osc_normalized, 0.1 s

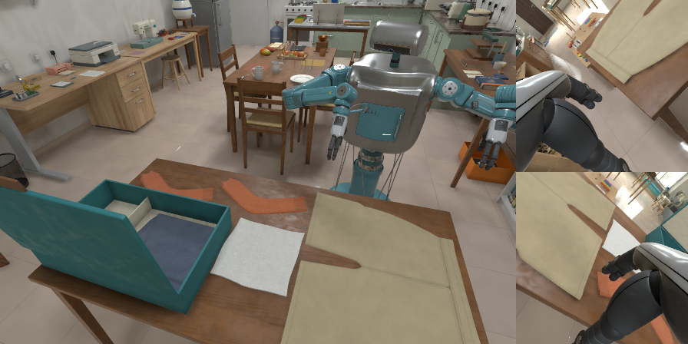R 555 -118 975, 0 0 -100, 100 0 0, 96, tips 15 -12 123, 21 106 124, 4 106 125. L 447 375 1012, 0 0 -100, -100 0 0, 96, tips 15 12 123, 21 -106 124, 4 -106 125. Base. Camera 1546 43 1592, -71 -37 -60, -45 89 -2

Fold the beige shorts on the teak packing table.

[0.000, 0.000, 0.000, 0.000, 0.000, 0.000, -1.00, 0.000, 0.000, 0.000, 0.000, 0.000, 0.000, 0.000, 0.000, 0.000, 0.000, 0.000, 0.000, 0.000, 0.000, 0.000, -1.00, 0.000, 0.000, 0.000, 0.000, 0.000, 0.000, 0.000, 0.000, 0.000, -0.004, 0.025, -0.004]
